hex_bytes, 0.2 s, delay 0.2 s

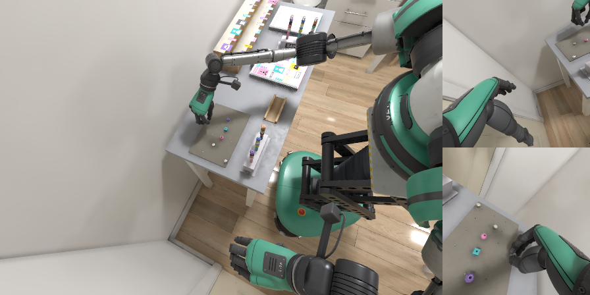R -123 677 416, -1 100 -1, -58 -1 -82, 3, tips 15 38 125, 24 54 125, 6 57 125, -10 41 58, -22 41 53. L 42 521 -38, 0 100 0, 98 0 -22, 96, tips 15 12 123, 21 -106 124, 4 -106 125, -13 -107 122, -28 -104 102. Base. Camera 1537, -9 92 39, 100 10 0

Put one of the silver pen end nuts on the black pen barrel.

8A57F77797FC7F8646FFF8008008008008008008008008007FB80F7F4800800800800800800800800800000800800800800800800800800800800800800800800800800800800
